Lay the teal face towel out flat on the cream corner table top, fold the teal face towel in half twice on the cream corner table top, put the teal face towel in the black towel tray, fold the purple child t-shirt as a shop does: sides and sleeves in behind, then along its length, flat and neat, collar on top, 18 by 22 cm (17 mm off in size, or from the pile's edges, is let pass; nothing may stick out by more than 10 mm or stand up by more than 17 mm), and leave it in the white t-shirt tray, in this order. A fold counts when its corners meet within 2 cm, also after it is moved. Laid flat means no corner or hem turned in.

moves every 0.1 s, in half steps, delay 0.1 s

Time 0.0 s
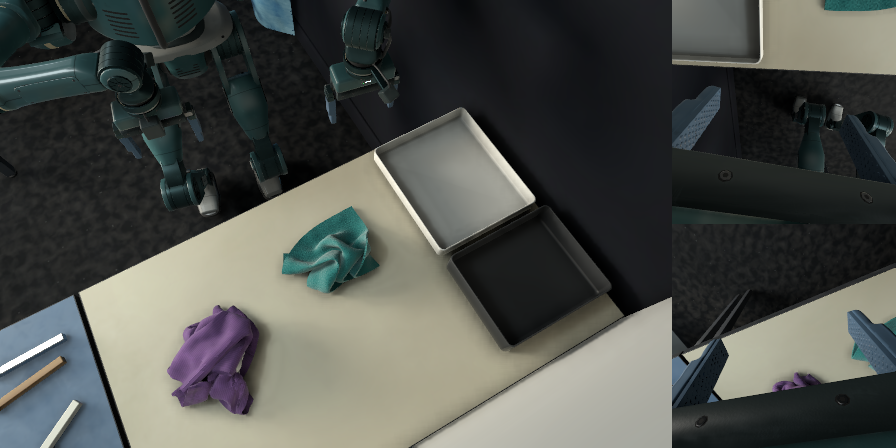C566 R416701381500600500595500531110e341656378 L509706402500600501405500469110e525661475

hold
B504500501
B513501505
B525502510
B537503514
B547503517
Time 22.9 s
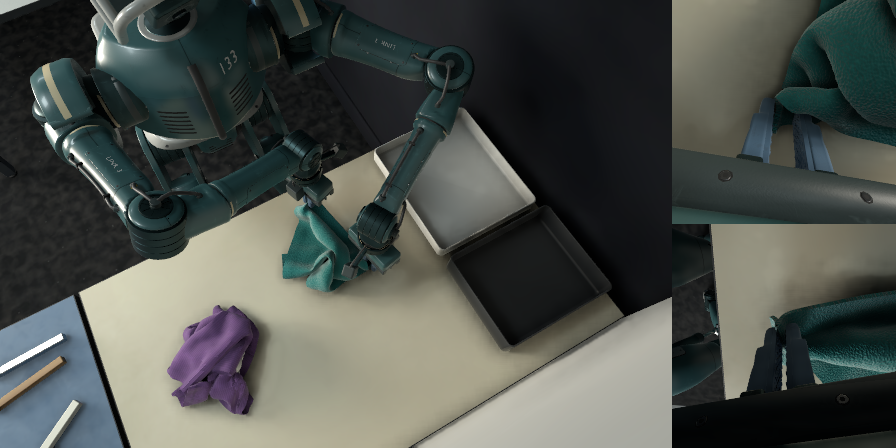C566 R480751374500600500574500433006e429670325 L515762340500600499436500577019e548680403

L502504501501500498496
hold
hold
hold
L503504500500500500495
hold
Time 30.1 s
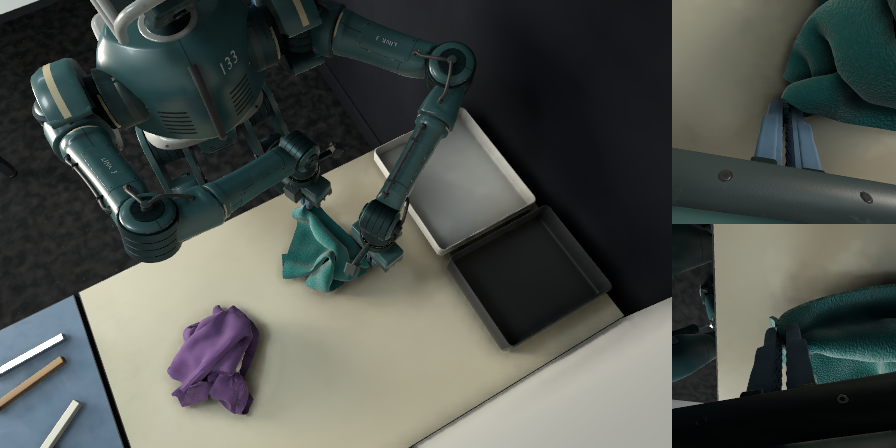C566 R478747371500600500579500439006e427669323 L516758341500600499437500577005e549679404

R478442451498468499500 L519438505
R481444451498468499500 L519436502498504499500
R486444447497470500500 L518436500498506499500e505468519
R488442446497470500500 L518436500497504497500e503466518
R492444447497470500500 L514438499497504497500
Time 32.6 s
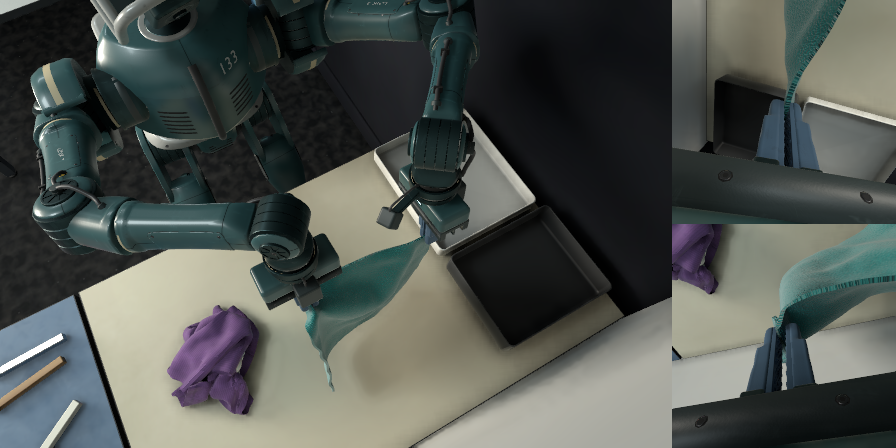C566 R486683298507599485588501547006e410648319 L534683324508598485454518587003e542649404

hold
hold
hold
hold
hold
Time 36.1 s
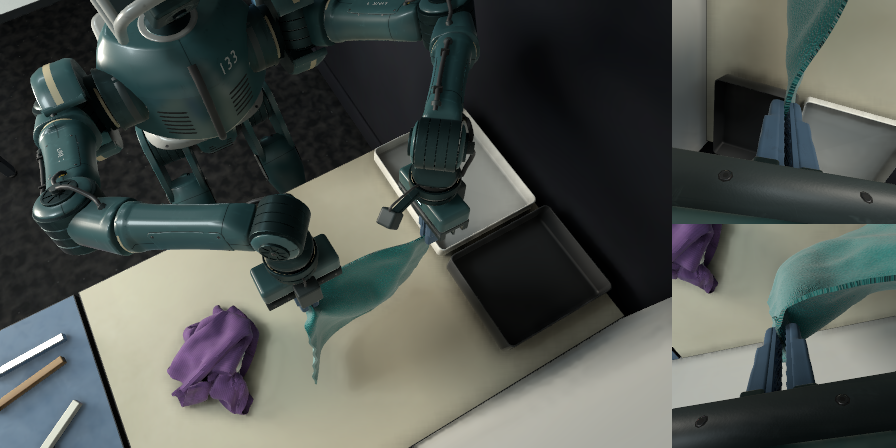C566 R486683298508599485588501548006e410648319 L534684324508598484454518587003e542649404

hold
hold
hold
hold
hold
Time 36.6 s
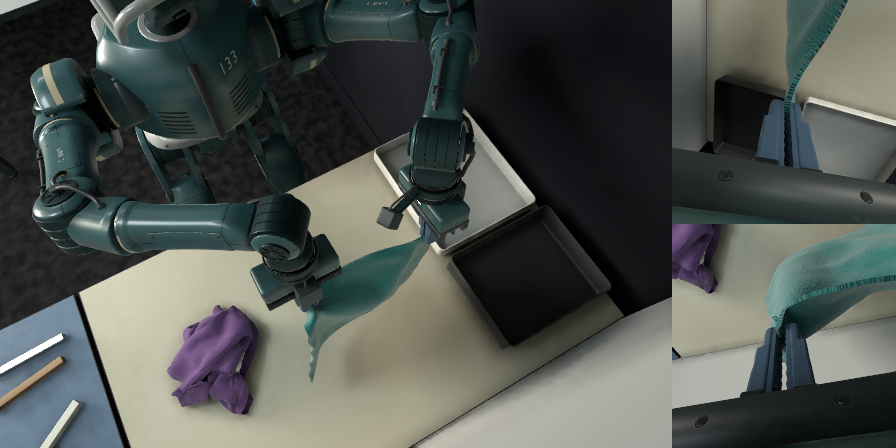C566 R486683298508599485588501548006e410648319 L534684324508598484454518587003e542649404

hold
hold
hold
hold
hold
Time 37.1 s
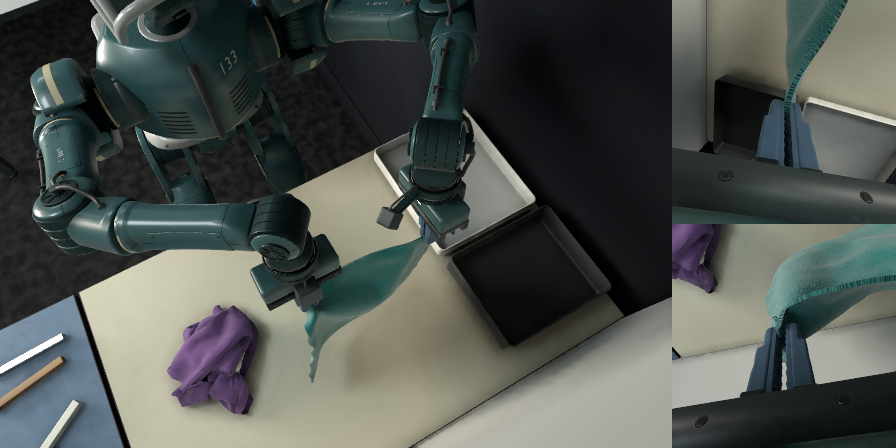C566 R486683298508599485588501548006e410648319 L534684324508598484454518587003e542649404

hold
hold
R503504490 L505504491
R506508477 L512510479497500497500
R511518465503500500500 L518518468494500498500
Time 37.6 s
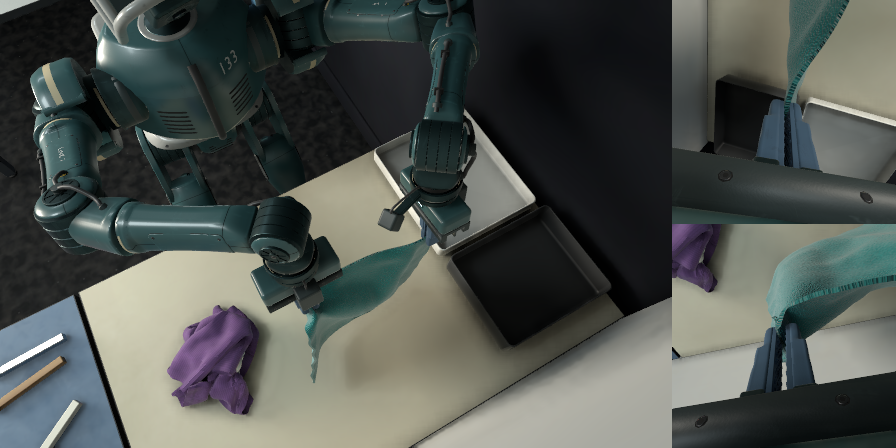C566 R486684296508599485588501548006e410649319 L535684322508598484454518587003e542649403

R512526461504500501500 L521524463493500496500
R510536466 L517534467493500496500
R506546477 L512544479494500498500
R501550493500500500500 L503550497
R494550508 L494552511e514514514
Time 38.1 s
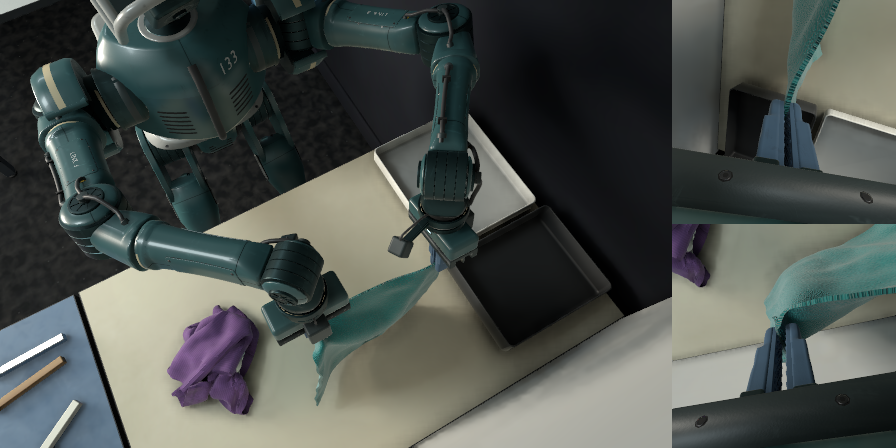C566 R489693288507599487588500548006e415654320 L539693315511597479454524586003e542654400

R489550520 L489550520
R487548525 L487546525
R484544528 L486546530502500501500
R480542533503500500500e470508483 L483542533
R481538536504500501500 L479536537504500501500
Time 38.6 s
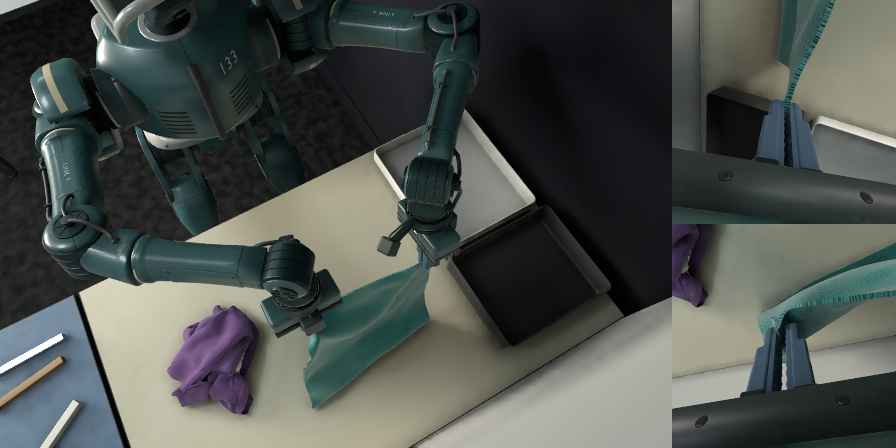C566 R485706294507599487588500548006e408659314 L535707321511597479454523586003e546658405

R480534540503500503500 L478534539506500502500
R478534542503500503500 L478536539506500505500
R477534541503500503500 L478536542506500505500
R479534537504500501500 L478534539506500502500
R481536539504500501500 L479534537506500502500e507506519
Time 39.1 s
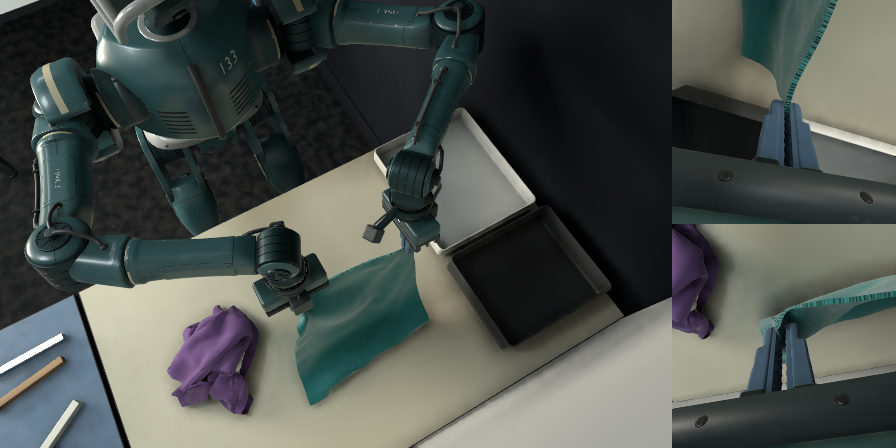C566 R479716305506599490588500547006e401662311 L530717332508598484453518587003e550662412

R479538537503500503500 L479536537e507508519
R479536537503500503500 L479536537503500503500e507510519
R479536537 L478538539506500502500
R479538537503500503500 L479538537506500502500
R479538537 L479538537505500504500
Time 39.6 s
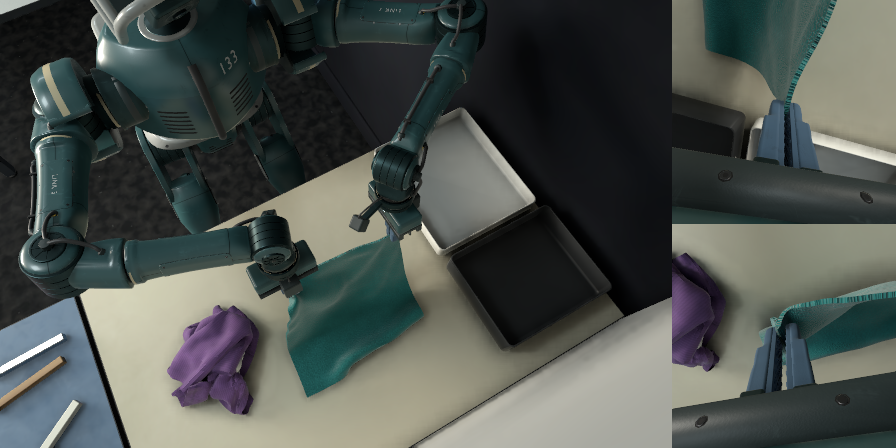C566 R474727316504600492588500547006e397666309 L524727343506599488453513587003e552665417

R481536536504500501500 L481536539505500504500
R481538536 L479538537506500502500
R481538536 L481538536506500502500
R479538537502500501500 L481538536
R479538537503500503500 L481538536503500503500
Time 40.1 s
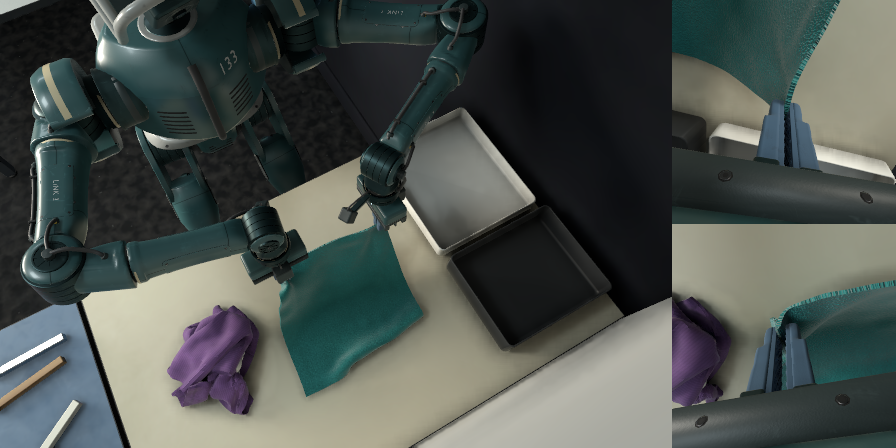C566 R469736325503600495588500547006e395670308 L519736352504600492453509588003e554670421

R481540536 L479538537503500503500
R481540536502500501500 L479538537503500503500e503510513
R481538536e503512500 L481538536503500503500
R481538536504498501500 L482538534503500503500
R481538536 L479540537504502501500
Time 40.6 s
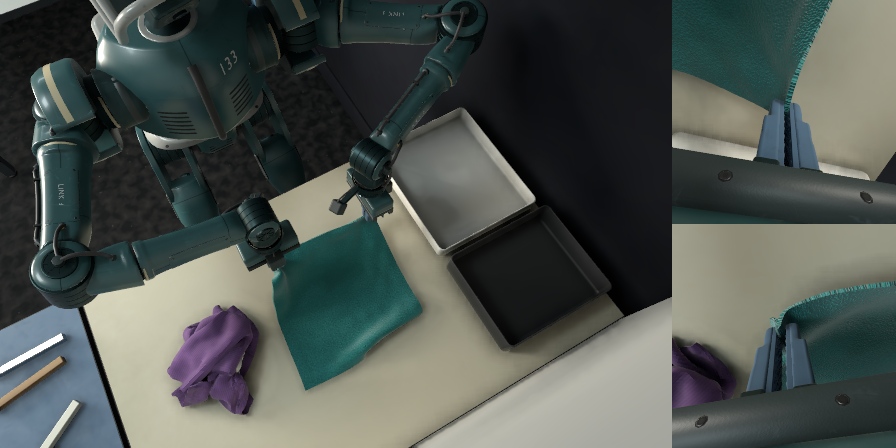C566 R463748336502600497588500547006e395675307 L513748363502600495453505588003e555673424

R481538536 L479538537504500501500
R481538539502500501500 L479536537505500504500
R482536537503500503500 L481534536505500504500
R483528530 L483528530506500502500
R487520523502500501500 L488520521
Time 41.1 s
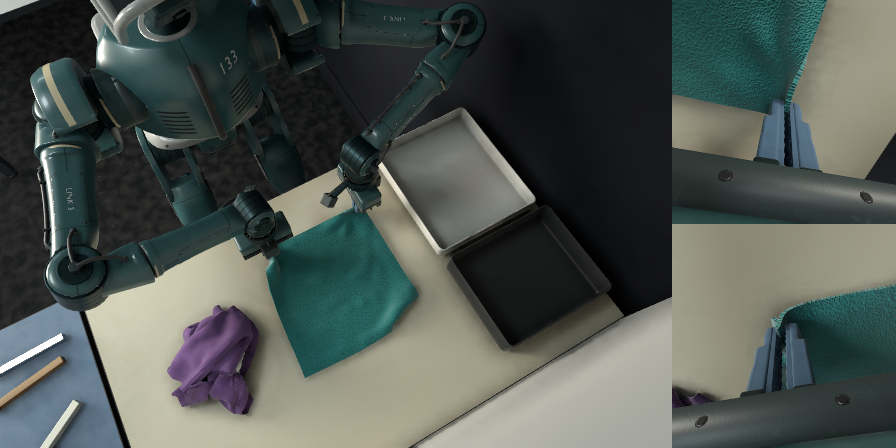C566 R458758346501600499588500548006e397681307 L507758373500600499453501588003e555678426

R494510511 L494510511502500501500
hold
R500500500
hold
R499500502 L499500502
R495500506 L495500506
R490500512 L490500512
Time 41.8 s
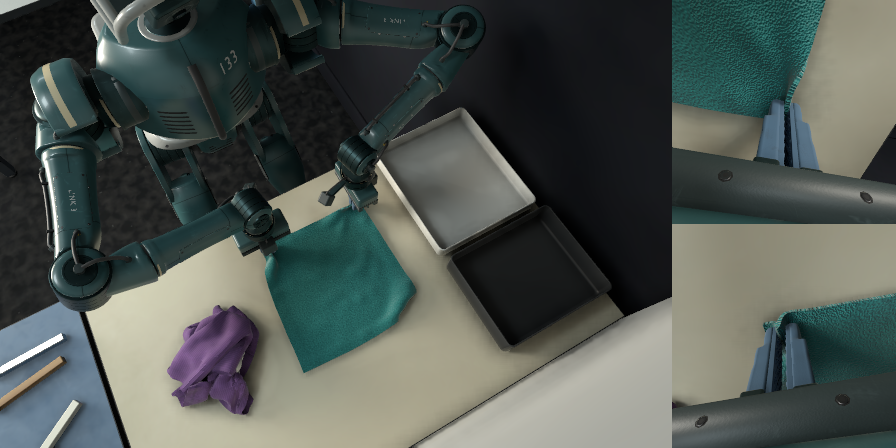C566 R456760349500600500588500547006e397683308 L506760375499600500453499588003e555680427

R483500517 L485500518
R478500523 L480500525
R477500528 L477500528
R477500528 L477500528
R477500528502502501500 L478502526
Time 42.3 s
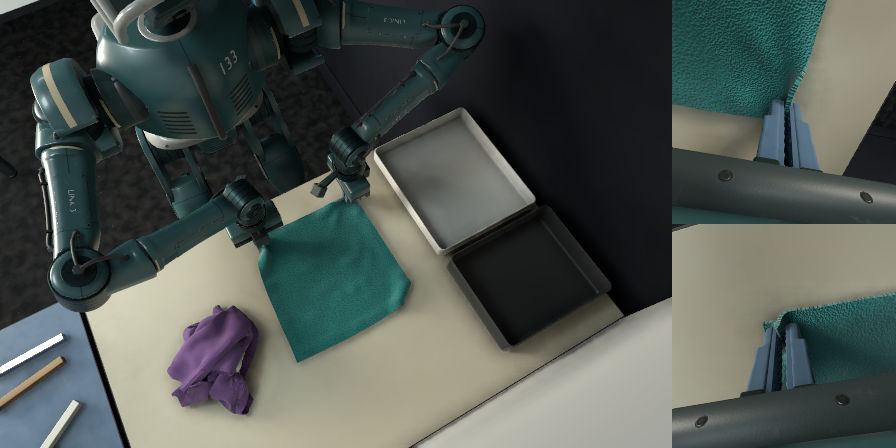C566 R452760354500600500588500547006e396683307 L502760381500600500453500588003e555681428

R477500528 L478502526
R482500522 L483500520e498500496
R487500515 L489500514e499494494
R494500508 L494500508e498498496
hold
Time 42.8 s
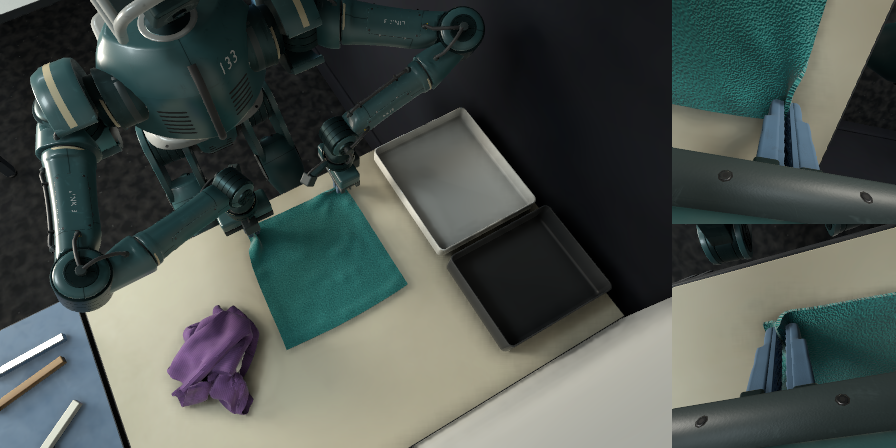C566 R446760360500600500588500547006e397684308 L497760387500600500453500588003e555681428

R500500500
hold
R498500499500500500508 L500500500500500500511
L498500499
R497500497498498499516 L497500500503502500519
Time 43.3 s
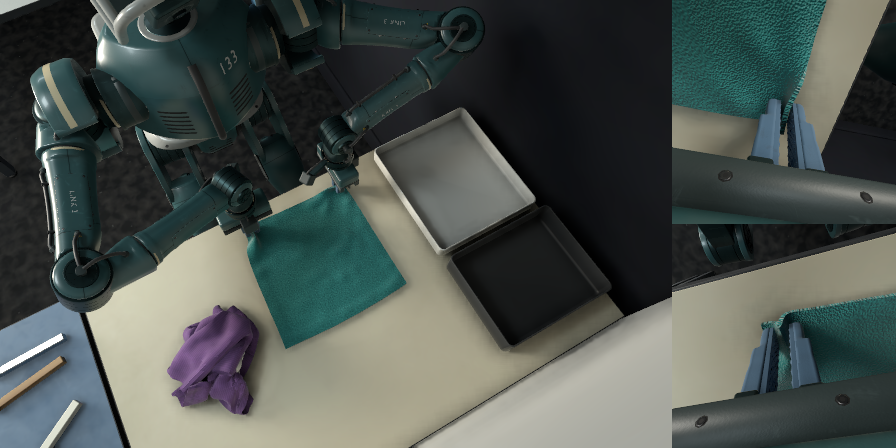C566 R446760360500600500588500547014e397684308 L496760387500600500453500588013e555681428

R494500495 L499500502506500502500
R491500495501500498517 L499498502507500504519
R489498494 L497496503507500504500
R489496494500500500507 L496492505507500504508
R493488496 L499486504509500505500
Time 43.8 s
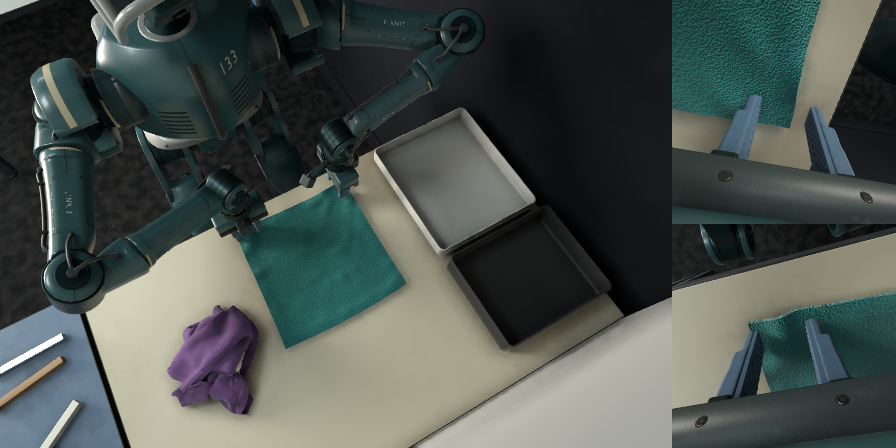C566 R444760359501600500588499547043e394684307 L496760388497600506453493588044e555681426

R497482500 L502480501507500504500
R500480497500506500500 L503480497
R501480496500514500500 L504484495502500501500
R502476491500524500500e494480498 L508482494
R505468488500530500500 L510476490
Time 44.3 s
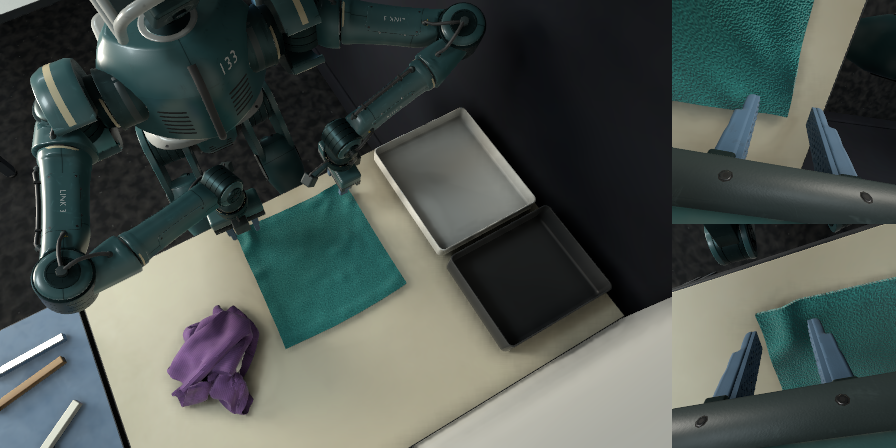C566 R443755358501600500590499543043e392681306 L496755388495599510453488588044e555679427

R504466485502530501500 L510474488
R504468485502530501500 L511476486
R504472485500532500500 L511478486498500499500
R506474484500532500500 L511480486498500499497
R506478484500532500500 L513484485
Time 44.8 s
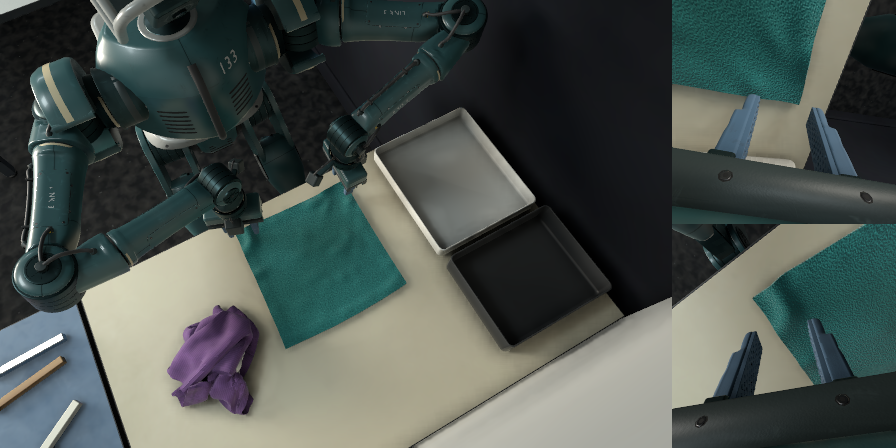C566 R444746354500600500599500512043e389676306 L499748384495599510453489588043e555675428

R506484484500532500500 L513488485498500499500
R507492482500530500500 L511492483
R507496479500530500497 L512494482
R507498479500532500500 L514496480498500499500
R508500481500532500500 L511498480
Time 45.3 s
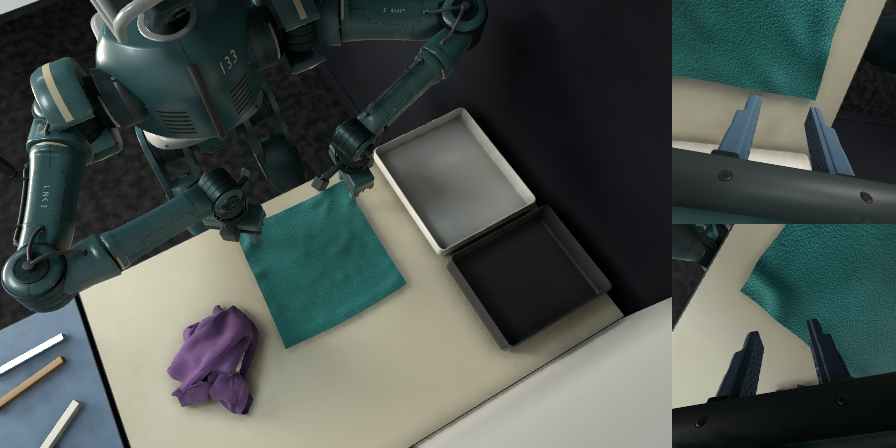C566 R446743349500600500598500482040e386674306 L503745379496599509453490588041e555674428

R508502481500530500500 L512498479498500499500
R508502478500530500500 L514498480498500499500
R509500476500530500500 L514498480496500499500
R509500476500532500500 L512498479496500499497
R509500476500532500500 L513498477497500497500
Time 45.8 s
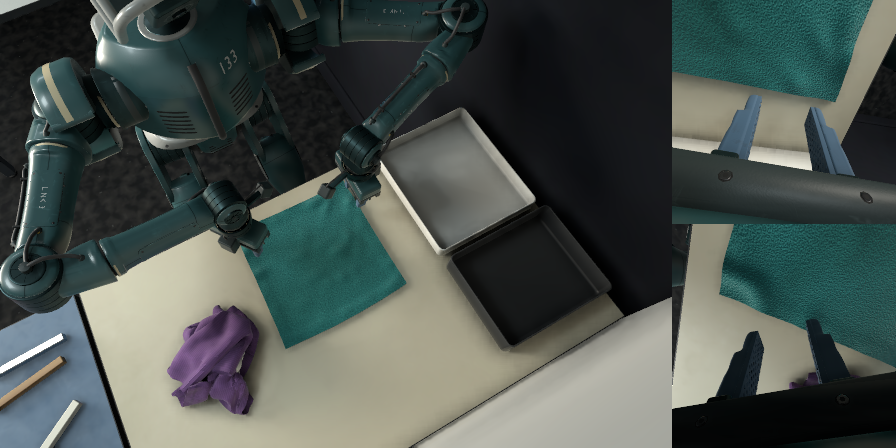C566 R448743343500600500588500453040e384675305 L506745374497600506453493588041e555674427

R508502475500530500497 L515498476e497492487
R509502474500530500500e496494499 L515498476497500497500e498492490
R510502472500532500500 L513498475496500499500e499496494
R512502473498532499500 L516500474496500499500
R510502472498530499500 L516500474497500497500
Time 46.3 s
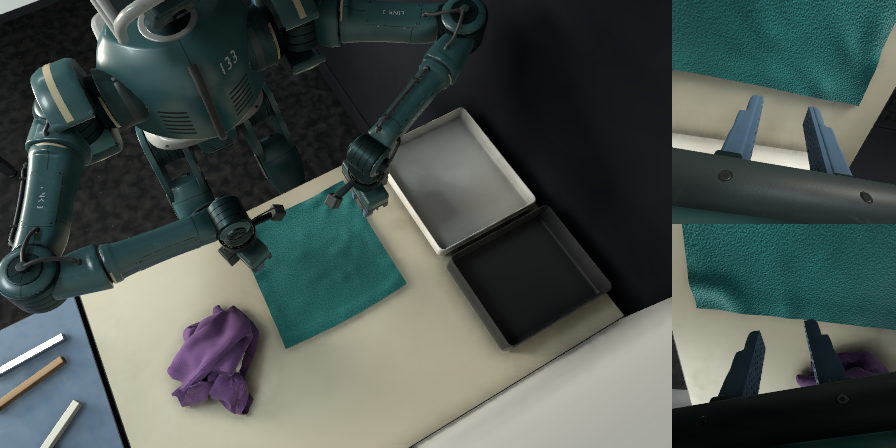C566 R451744336500600501570500429037e383675305 L510744367498600504453496588038e555673424

R511502471500530500500 L514498473495500496500
R511502471500530500500 L514500473494500498497
R509502476500524500500 L513500477
R506502484500518500500 L508500484498500499500
R503502490 L504500493
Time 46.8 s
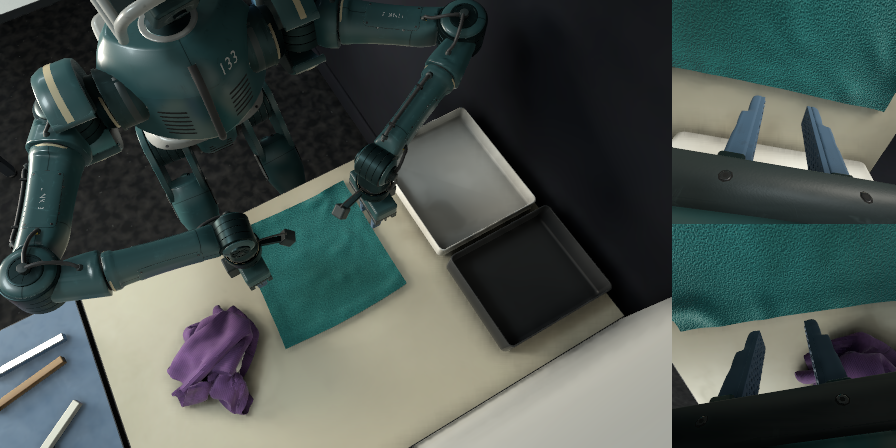C566 R454744329500600500549500413037e383676305 L514744360500600500453500588035e554673422

hold
L500500500
hold
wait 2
R500510500 L500510500
R502522501 L500524500
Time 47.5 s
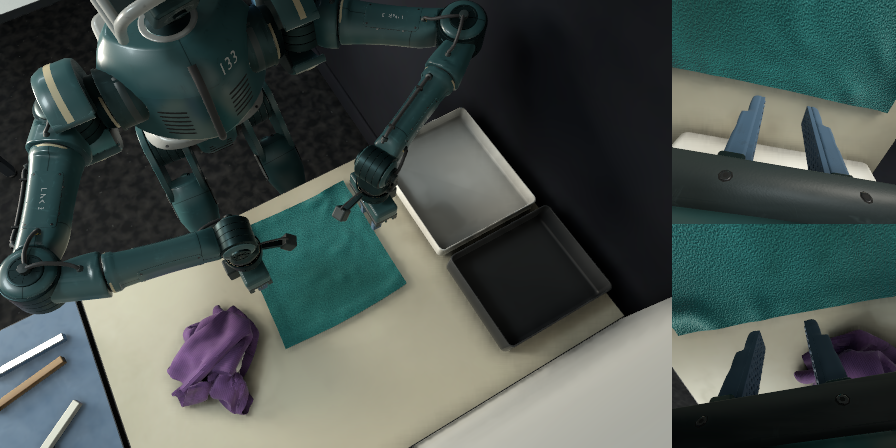C566 R454744328501600500547500412037e383676305 L514744360500600500453500588035e554673421

R502536501 L498538499
R502544501 L498546499
R502548501499500502500 L497548500499500502500
R500546500 L497548500e499512492
R500538500 L498538499
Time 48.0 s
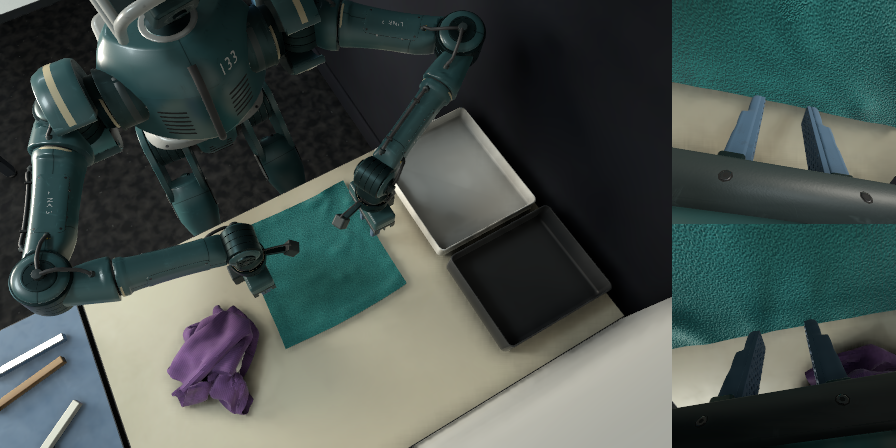C566 R454754328500600500547500412037e385681305 L514755360500600500453500588035e554677419

R500528500 L498528499
R502514501 L500514500
L500504500
R500500500500502500497 L500500500
hold
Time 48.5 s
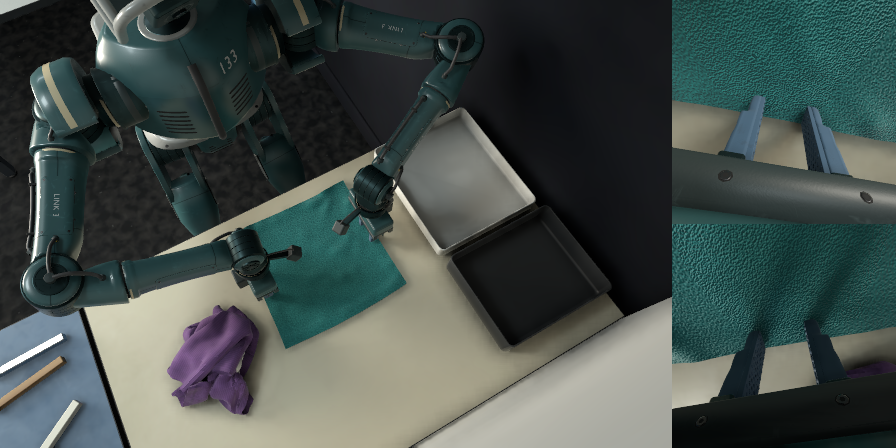C566 R455760328500600500547500412037e386684306 L514761359500600500453500588035e554679418

R500500500500500500500
hold
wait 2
R500504500 L500502500
R500506500 L500506500
R499506502 L500506500
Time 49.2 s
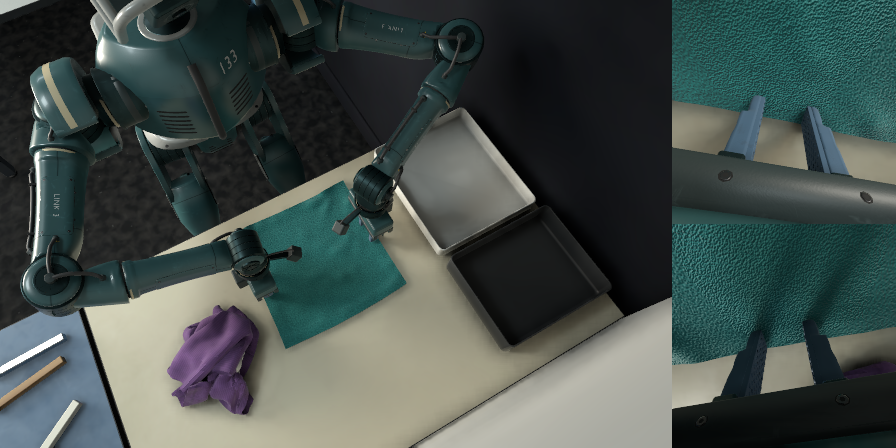C566 R455761328500600500547500412035e386684306 L514761359500600500453500588035e554679418

R499506502 L500506500
hold
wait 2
R500504500502500501495 L500506500500500500494
hold
R500506500500500500500 L500504500
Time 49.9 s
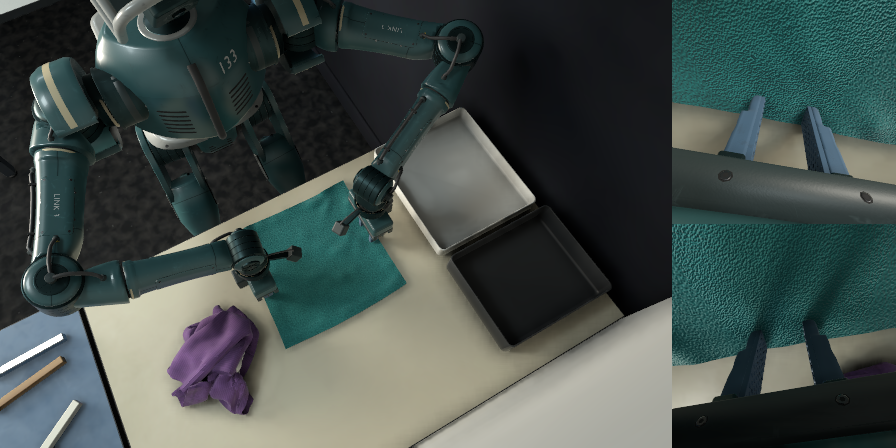C566 R455761328500600500547500412033e386685306 L514762359500600499453501588033e554680417

hold
R497504500500500500494 L500504500500500500495
hold
hold
R500506500
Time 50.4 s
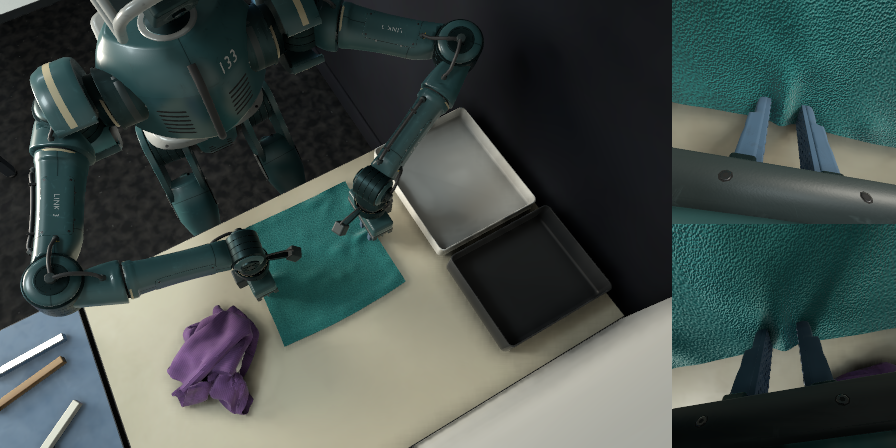C566 R455761328500600500547500412024e386685306 L513762359500600499453501588025e553680417

R500506500502500501495 L500506500500500500494
hold
L502504501
hold
R498504499500500500495 L500506500502500501495
hold
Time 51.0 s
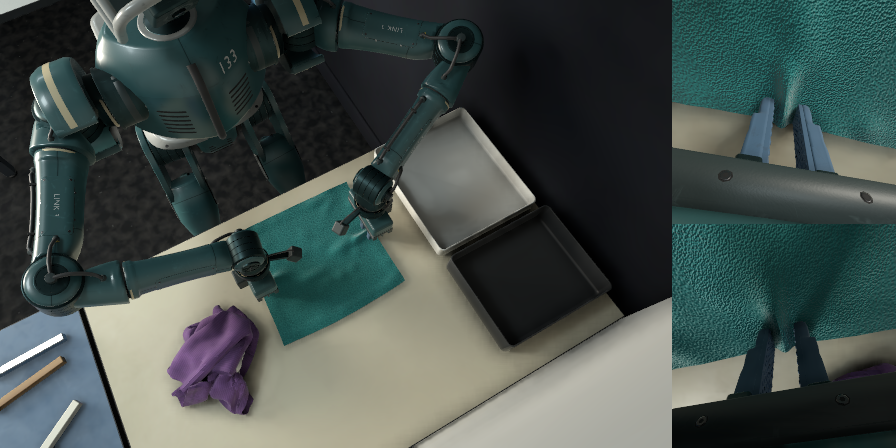C566 R455761328500600500547500412020e386685306 L513762359500600499453501588019e554680417

R498506499 L500504500
hold
R497506500499500502495 L502504501500500500495
hold
R500504500 L500506500
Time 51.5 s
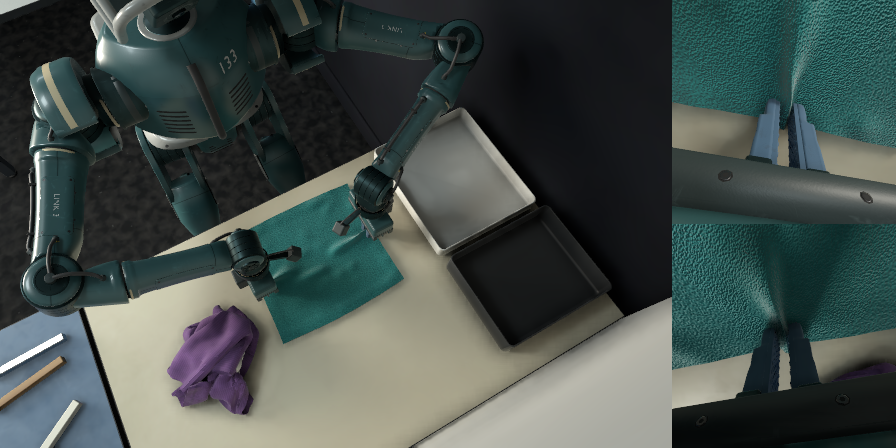C566 R455761328500600500547499412010e386685306 L514762359499600499453500588010e554680417

hold
R500506500502500501497 L500504500501500498497
hold
R497504500500500500500 L502506501500500500500
hold
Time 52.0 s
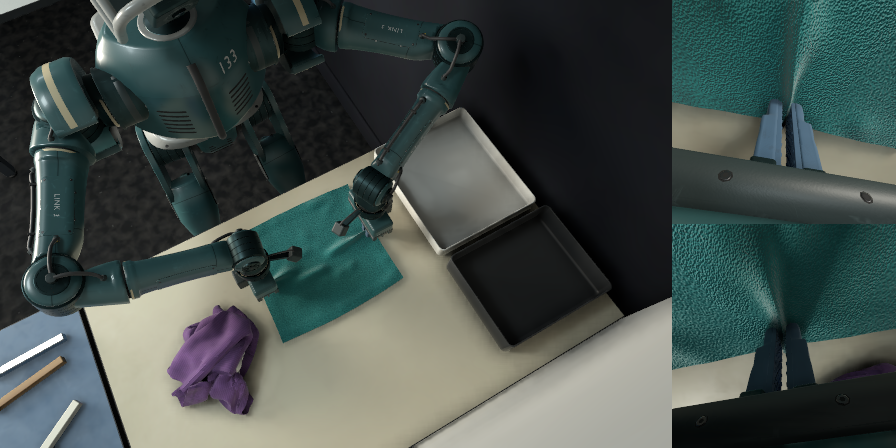C566 R455761328500600500547500412006e386685306 L513762359500600500453500588006e553680417

R500506500
R500506500
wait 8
R500504500
hold
hold
R500506500
L500504500
hold
L502506501
hold
R500504500
hold
hold
R500506500
hold
hold
hold
hold
hold
R500504500
hold
hold
hold
R500506500
hold
hold
hold
hold
R500504500
hold
hold
R500506500
hold
hold
hold
hold
R500504500
hold
hold
R500506500
hold
hold
hold
hold
R500504500
hold
hold
hold
R498492499 L502492501
R498478499 L500478503
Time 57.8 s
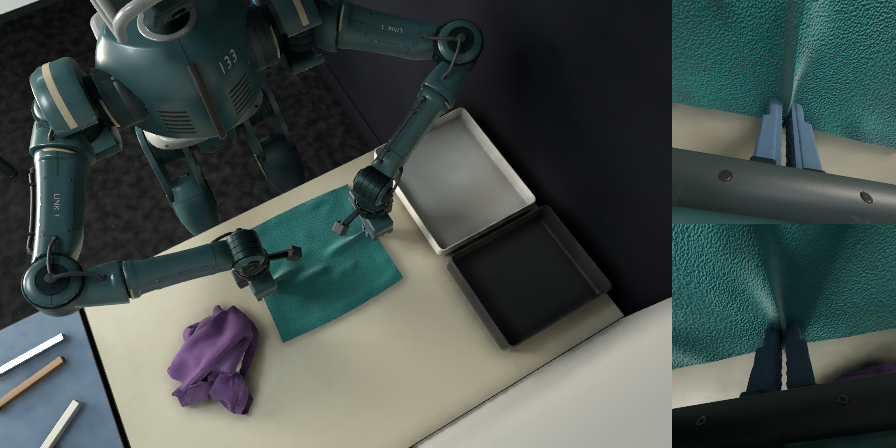C566 R455761328500600500547500412006e386685306 L513762359500600499453500588006e554680417

R500462500 L500460503
R500448500 L500446500
R498442499 L502442501501500498500
R498444499 L502444501
R500442500 L500442500
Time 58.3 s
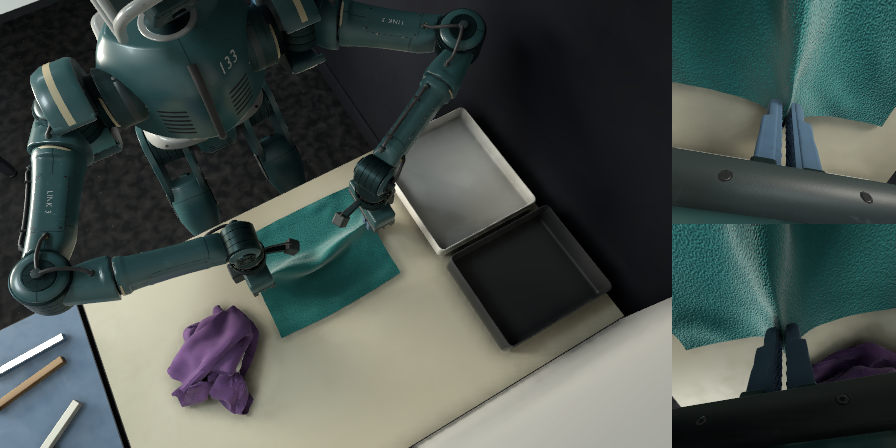C566 R454750328500600500547500412006e384679305 L514751360500600500453500588006e554675420

R501442498 L500442497
R503444497 L501444496
R504444493503502500500 L504444493e497472503
R506444487 L507446488
R510448482500500500500 L510450482
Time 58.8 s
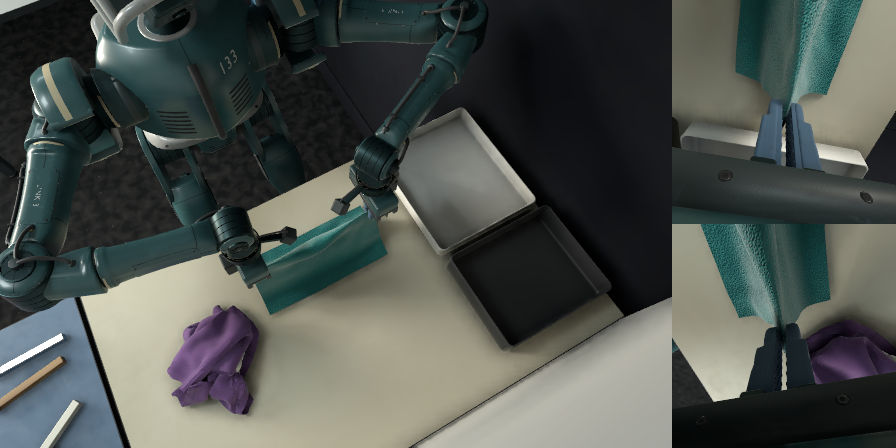C566 R455736327500600500547500412006e383672306 L514736359500600500453500588006e554669422

R517458470 L516460472
R522468461 L523468459
R524480455 L524478452
R525488451 L525486451
R526494449 L526494449
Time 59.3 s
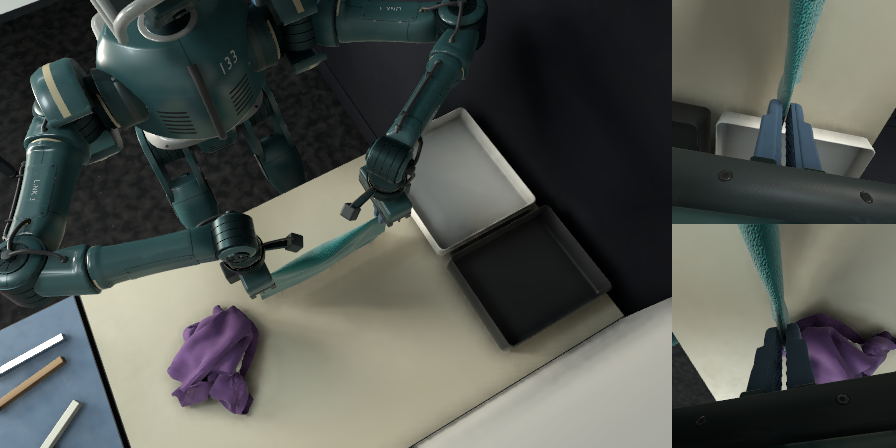C566 R459724318500600500547500412006e385668306 L519724350500600500453500588006e552665417

R528498448e525496505 L529498449e488494464
R526504449 L529502449e487494466
R527504452 L525504451
R520504460 L520506460
R514504473 L516504472
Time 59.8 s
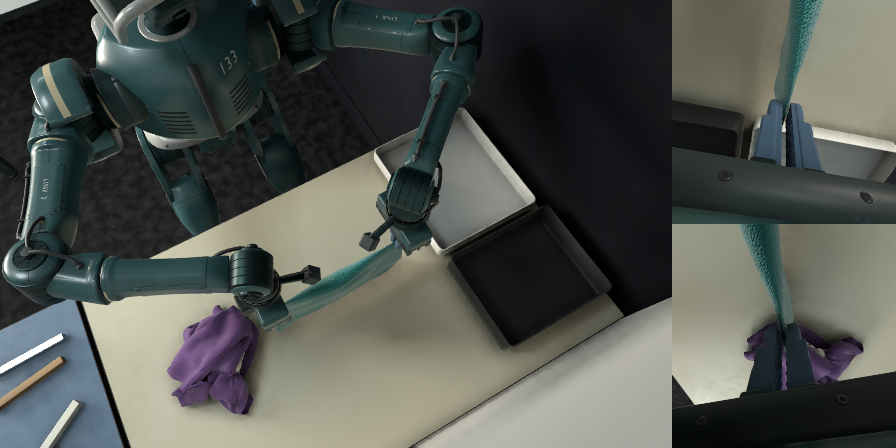C566 R467723304500600501547501412006e392668307 L526724336500600501453499588006e549665407

R507502485 L509502486
hold
R500500500 L500500500
hold
hold
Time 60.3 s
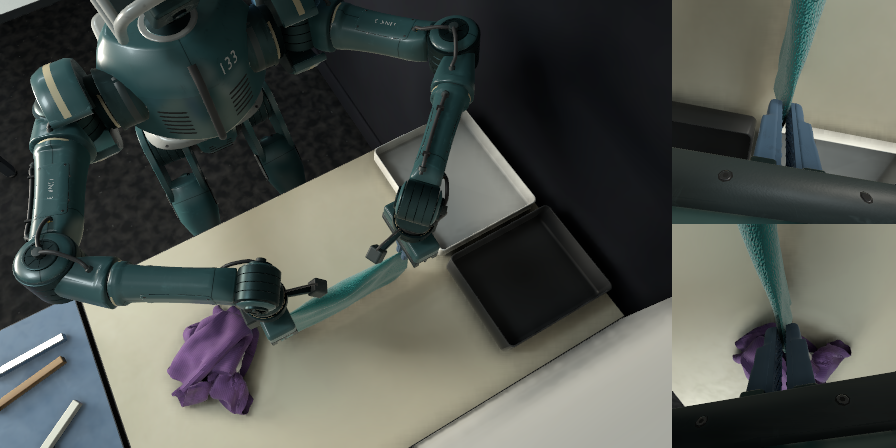C566 R469724300500600500547500412006e394668308 L528724332500600500453500588006e548665405

hold
hold
hold
hold
hold
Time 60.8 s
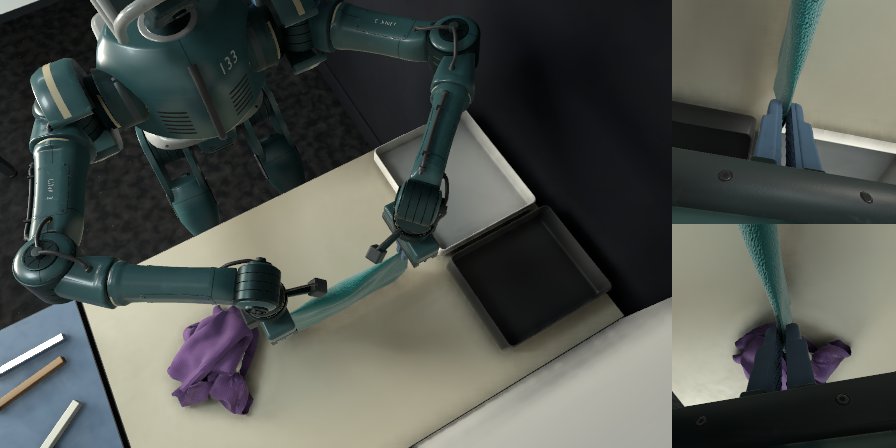C566 R469724300500600500547500412006e394668307 L528724332500600500453500588006e548665405

hold
hold
hold
hold
hold
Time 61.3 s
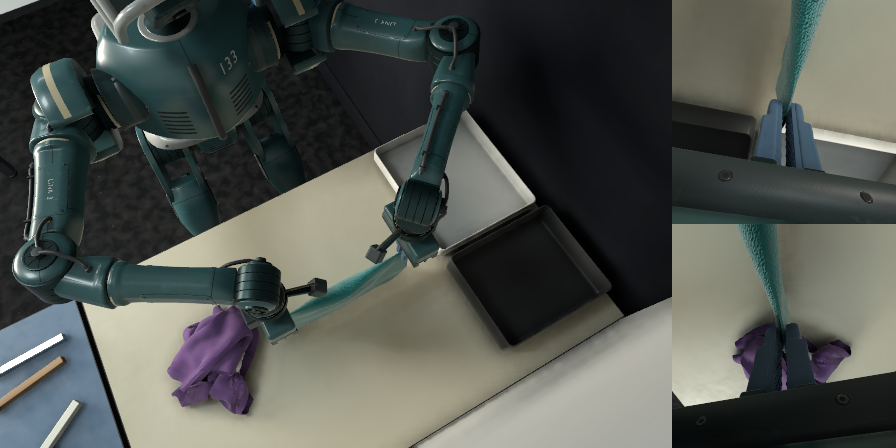C566 R469724300500600500547500412006e394668307 L528724332500600500453500588006e548665405

hold
hold
hold
hold
hold
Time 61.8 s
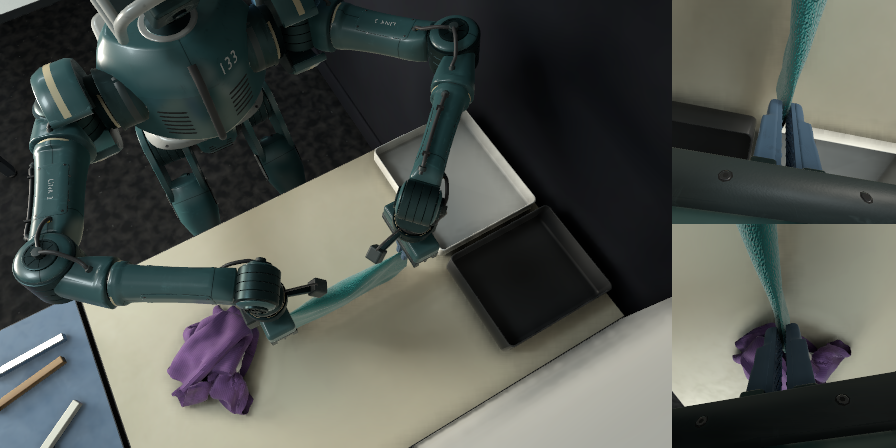C566 R469724300500600500547500412006e394668307 L528724332500600500453500588006e548665405

hold
hold
hold
hold
hold
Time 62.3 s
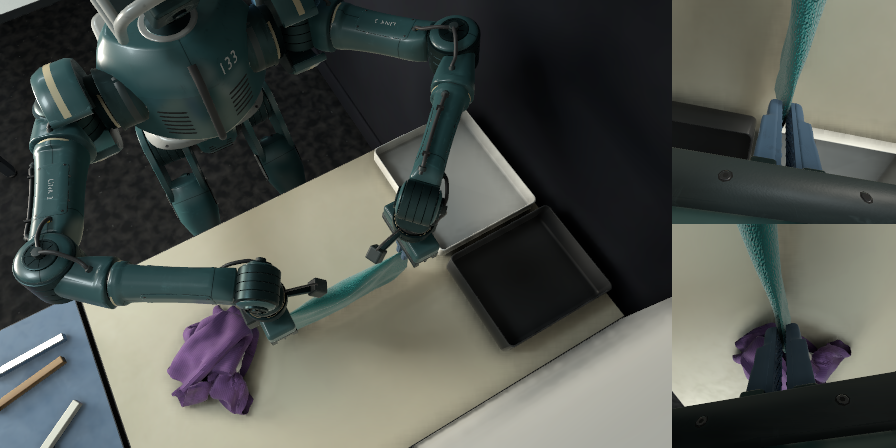C566 R469724300500600500547500412006e394668307 L528724332500600500453500588006e548665405

hold
hold
hold
hold
hold
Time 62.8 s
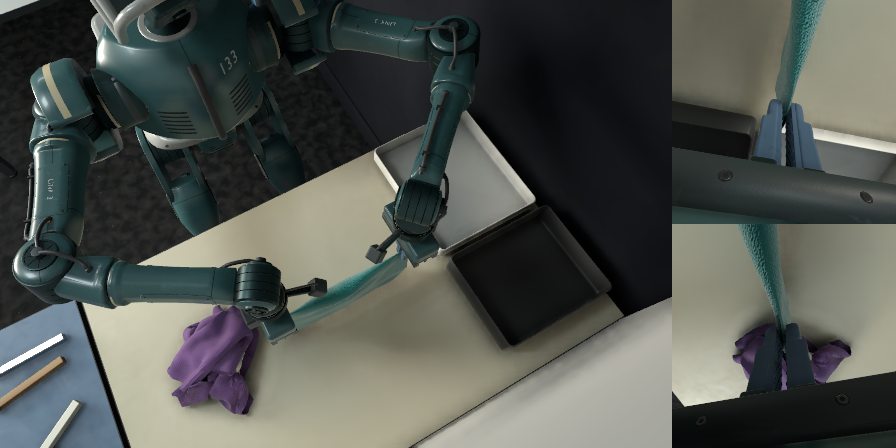C566 R469724300500600500547500412006e394668307 L528724332500600500453500588006e548665405

R495504509498500499500 L495502509498500499500
R492506519496500499500 L490506518496500499500
R487510528494500498500 L484510528494500498500
R482516534493500496500 L481516536493500496500
R479520537493500496500 L479520537493500496500
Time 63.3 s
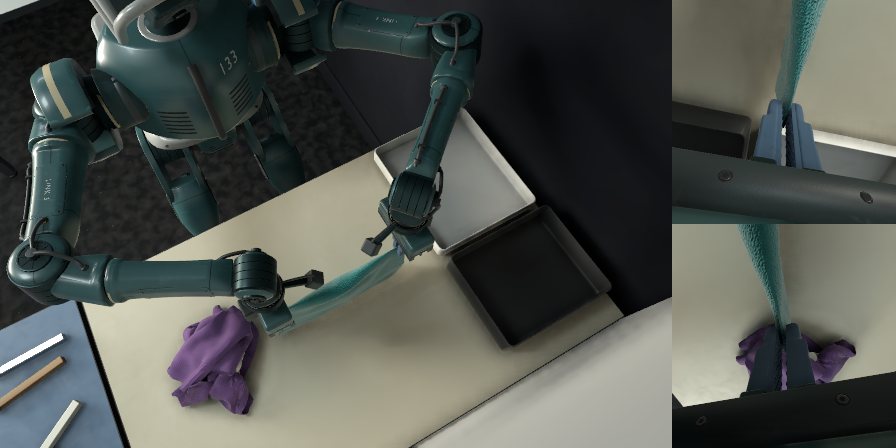C566 R467725304501600497547497412006e391668307 L526726336501600498453503588006e549666408

R481522539494500495500 L479522537493500496500
R481526536494500495500 L481526536493500496500e510504532
R480528533493500496500 L482528534494500498500e508504528
R483530533494500498500 L482530532494500498500
R484532531494500498500 L484532531495500496500
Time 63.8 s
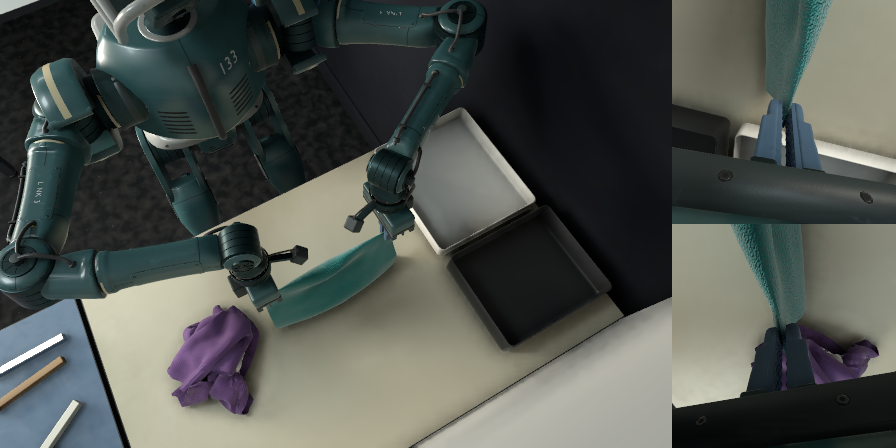C566 R462732314505599490546489412006e385670306 L521732346505599490453511588006e553668418

R483532530494500498500 L484532531495500496500
R483534530494498498500 L483534530494500498500
R484534528495498496500 L484534528494500498500
R484536528495500496500 L484536528494500498500
R484536528494502498500 L484536528495500496500
